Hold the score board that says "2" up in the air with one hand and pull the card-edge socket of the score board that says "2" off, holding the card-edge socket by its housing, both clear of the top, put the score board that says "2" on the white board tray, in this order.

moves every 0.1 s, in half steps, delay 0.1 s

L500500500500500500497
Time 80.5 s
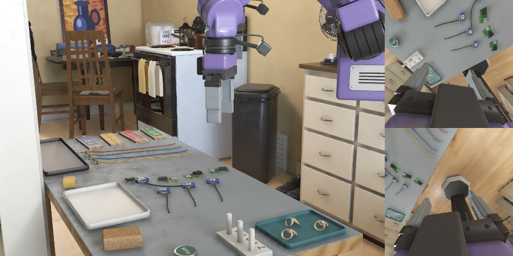C513 R529530606500600500531500595094e586458665 L514549502500600500531500595094e569444542

L488506510500504500500
L471518523500512500494
L447532541500522500500
L426546557500528500494
L410554568500534500500
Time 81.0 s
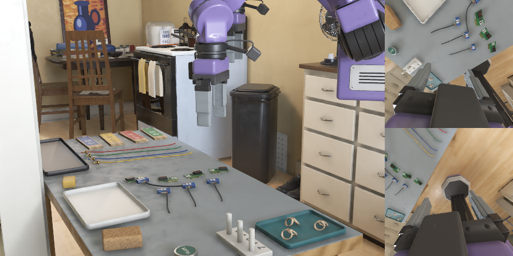C513 R529530606500600500531500595094e586458665 L506554509500600500541500591079e563447542

L404558573500536500494
L404558573500538502500e430552513
L406558574502536502494e434558516
L406556574502536502500
L404558573502536502495
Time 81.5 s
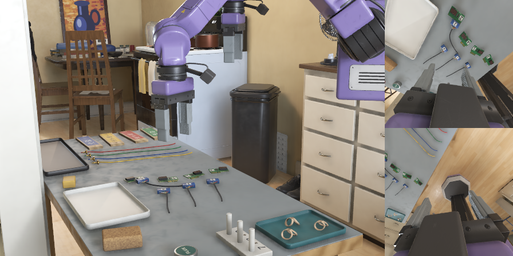C513 R529530606500600500531500595094e586458665 L485567525501600500565499576067e547459545

L404558573500538502500
L404558573500538502500
L417564563502532502500
L435572551502526502500
L457570532502518502500
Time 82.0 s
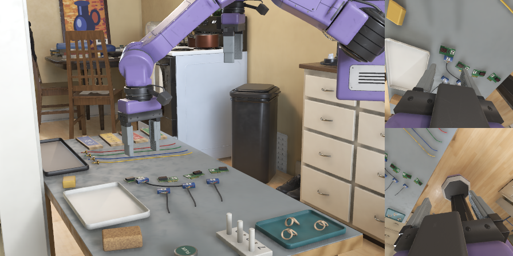C513 R529530606500600500531500595094e586458665 L466581540501600500583499556062e534478547

L474558519500512502497
L486536508500506502497
L495518503500502502497
L500504502502500502497
L502500500500500502497
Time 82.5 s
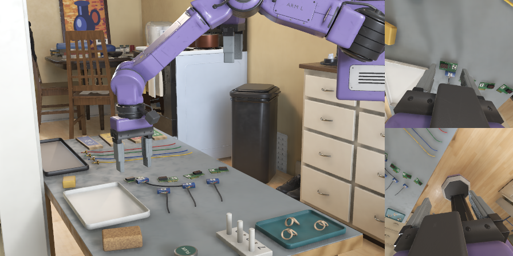C513 R529530606500600500531500595094e586458665 L462589543500600500586500552059e531486547

hold
L500500500
hold
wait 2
L500512498
L500524498500502500500
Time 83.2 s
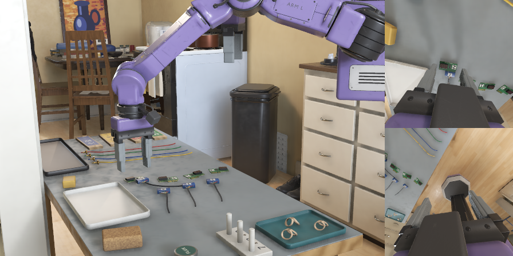C513 R529530606500600500531500595094e586458665 L462590543500600500586500552059e531486547

L500532498
L500530500
L500524500
L500516500
L500510500e498510508
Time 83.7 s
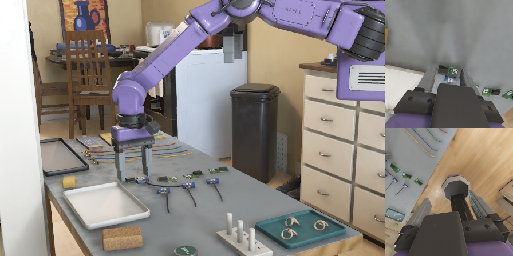C513 R529530606500600500531500595094e586458665 L462595543500600500586500551059e529489547

L500506500
hold
hold
hold
hold
L500498500500500500460
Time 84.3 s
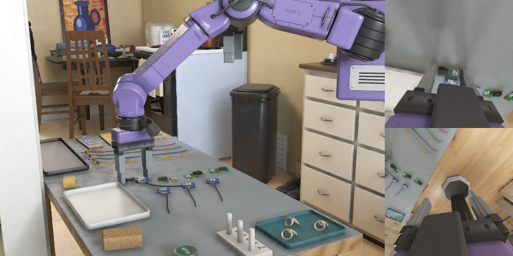C513 R529530606500600500531500595094e586458665 L462597543500600500586500551059e529491548

L500498500500500500460
L500498500500500500460
L502500500500500500490
R498502500500498500496 L502496500500500500490
R489510492501492506500 L500476500500500500490
R476524485504484513489 L502452502500496500500
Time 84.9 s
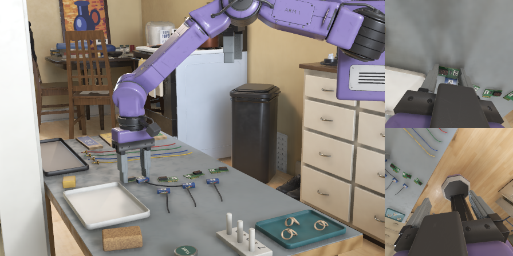C513 R529530606500600500530500595090e586458665 L462596543500600500586500551049e529491548

R460538474504476521500 L508430510496482497500
R450550466505468527492 L519420520493464493500
R442556460504464531500 L527436532490442488500
R441558458502462533493 L535460539487428485500
R439556458500460533500 L538482544487420481500
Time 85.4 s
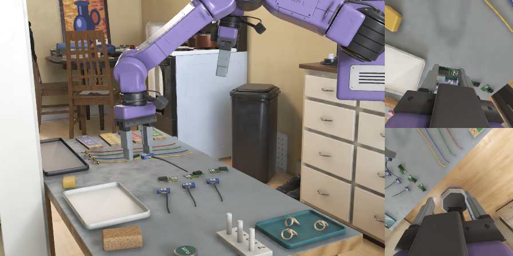C513 R519540599482598502509500600068e581462660 L466582547504600496570500571049e533482552

R439556456498460532492 L540488546488418479500
R440556454496462534500e475530481 L540492548492418478500
R440556452494462533493e477532483 L541492551494418477500
R442554452492462533500 L541492553498418477500
R442554454490460533492 L540492555500418478500
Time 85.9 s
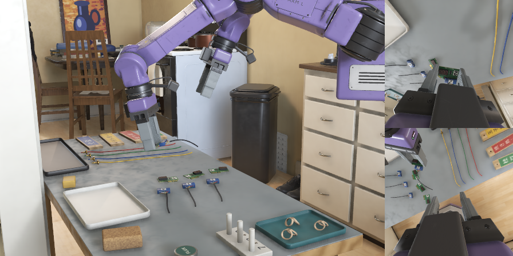C513 R505553589459591491478500598053e575469655 L475579557523597497514500599049e535483559

R442554452488460532500 L540490557503418476500e500498498
R446554453486462530497 L536490556506420477500e501494496
R457544461487468524500 L530490546508434481500
R469532472490476519500 L522494535507450487500
R481516484 L513496519503472493500
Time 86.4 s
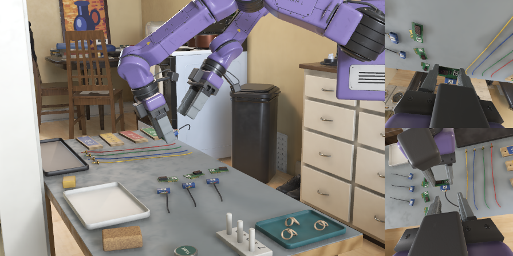C513 R492565579446578469451500587042e568482653 L483577569535592518454500589049e535482559

L506498509
hold
hold
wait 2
R493512497
R483524491
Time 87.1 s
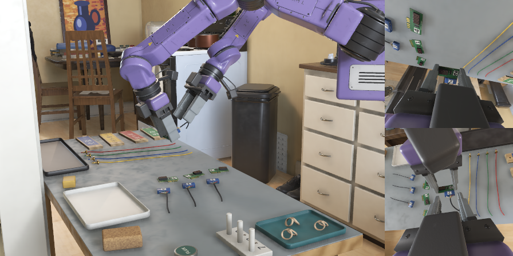C513 R491566578445577467449500586042e568483653 L484577570535591521449500586049e535481558

R480532488
R478530488
R483522491
R489514494
hold
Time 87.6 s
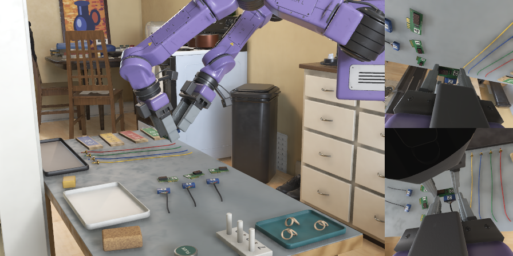C513 R487572575445577467449500586042e566491649 L484577570535591521449500586049e535481558

R498504500
hold
R500500500500500500460
R500498500500500500460
R500498500500500500460
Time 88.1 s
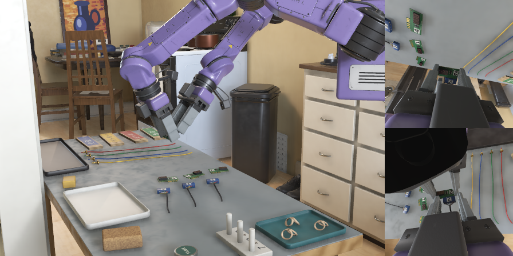C513 R486573575445577467449500586030e565491649 L484577570535591521449500586049e535481558

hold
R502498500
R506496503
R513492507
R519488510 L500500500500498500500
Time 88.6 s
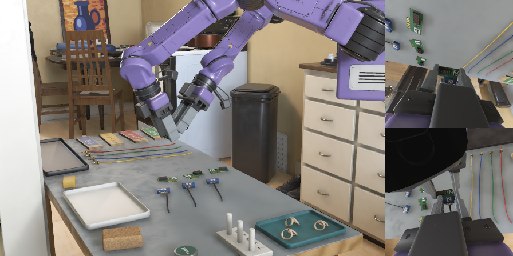C513 R487572575445577467449500586030e566490650 L484577571535591521449500586049e535481558

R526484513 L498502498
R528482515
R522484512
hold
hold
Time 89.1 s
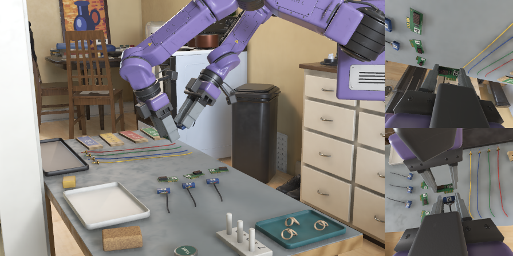C513 R491569578445576467449500586030e567485653 L484577570535591521448500586049e535481558

hold
hold
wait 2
R500502500 L499500496
R502508498500498502500 L490502476497500504500
R503514496500496502500 L479506449495500507500
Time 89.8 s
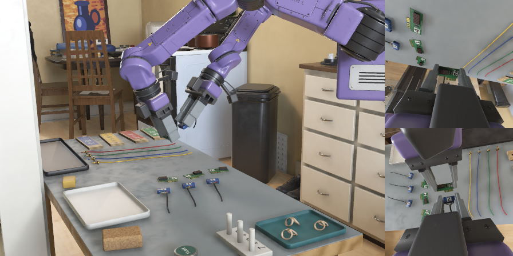C513 R492569578445577467449500586029e567485653 L484577570535591521448500586049e535481558

R505522493498494502500 L464510420493500513500
R506528491498494502500 L456512398491500515500
R506532491497492504500 L452512387491500517500e484516466
R506534491497492504500 L451514383489500516500
R506534491497492504500 L451512385488500518500
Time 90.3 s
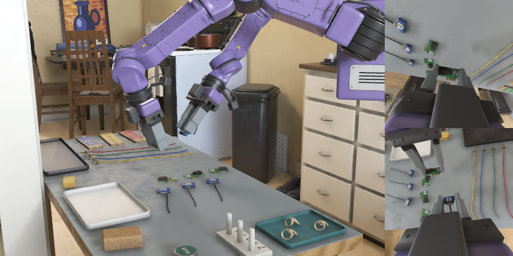C513 R493574576445575464445500584029e566488652 L476579553527595517448500586049e532483552

R508532491498492502500 L449512384488500518500
R508532491500492502500 L449512384488500518500
R508532491500492502500 L449512382488500518500
R506532491497492504500 L449514382488500518500
R506532491497492504500 L451514385488500518500
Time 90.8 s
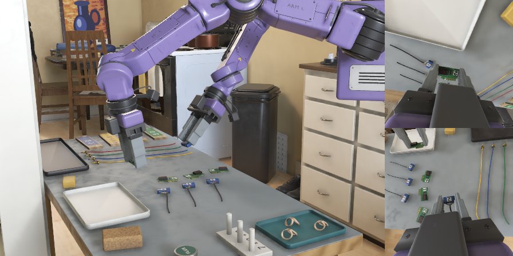C513 R494582574446574459439500580029e565494652 L463582524513599508448500586049e528491539

R506532491497492504500 L453520393489500516500e489552451
R506532491497492504500 L459528405491500515500
R508534491498492502500 L470544431493500513500
R508532491498494502500 L480552457494500509500
R505526493498494502500 L488546479
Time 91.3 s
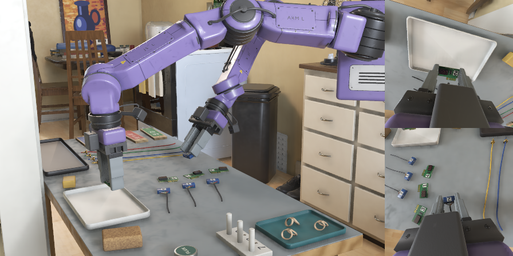C513 R495589572447572455435500576029e564501653 L454587503503600502448500586049e526501529

R503518494 L494534491497500504500
R502512498 L496522497
R502508498 L500514500
R502506500
hold
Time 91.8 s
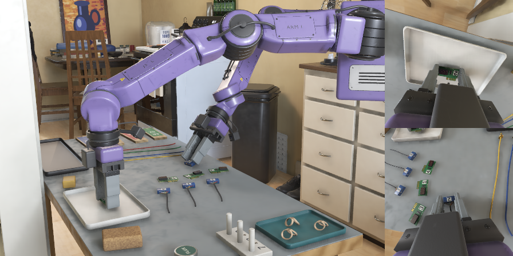C513 R496593571448571452433500574029e563505653 L453595501500600500448500586049e526508527

hold
hold
R500500500
R500500500500500500513 L500500500500500500511
R500498500
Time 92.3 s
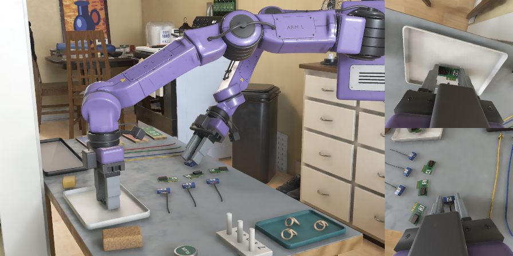C513 R496593571448571452433500574029e563506654 L453595501500600500448500586049e526508527

hold
hold
R502496502 L500496500
R510480510 L500478500
R519458518500500500515 L502452500500500500516
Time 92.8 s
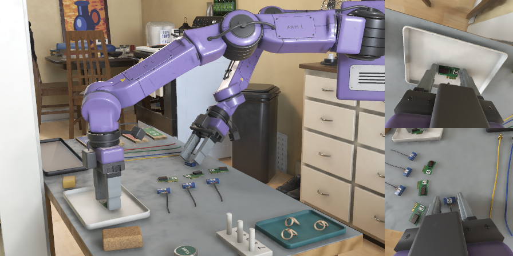C513 R497592571447570452433500574042e563505655 L453594500500600500448500586060e526507527

R532428526 L515422505
R541408528500500500523 L529402508500500500510
R540410526e521418539 L535408509e518404534
R533430519e521436528 L531428508
R519462510e513462515 L520462504
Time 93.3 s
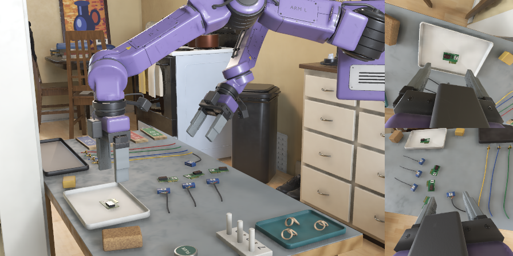C513 R504575577447570452433500574067e567489663 L458576502499600500448500586085e528488533

Re507482505 L508486502
hold
R498500500
R500498500
hold
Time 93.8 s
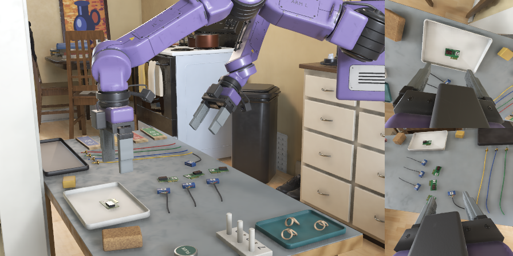C513 R505573577447570452433500574067e568487664 L459574502500600500448500586085e529486534

hold
hold
hold
hold
hold
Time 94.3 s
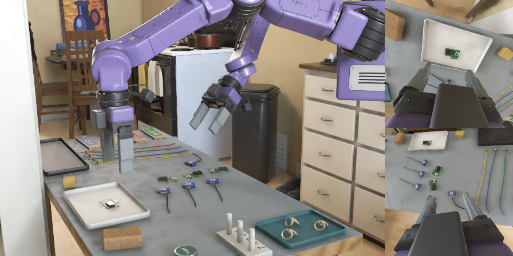C513 R505573577447571452433500574067e568487664 L459574502500600500448500586085e529486534

hold
hold
hold
hold
hold
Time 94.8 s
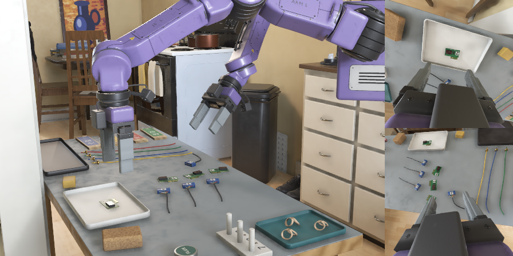C513 R505573577447571452433500574067e568487664 L459574502500600500448500586085e529486534

done
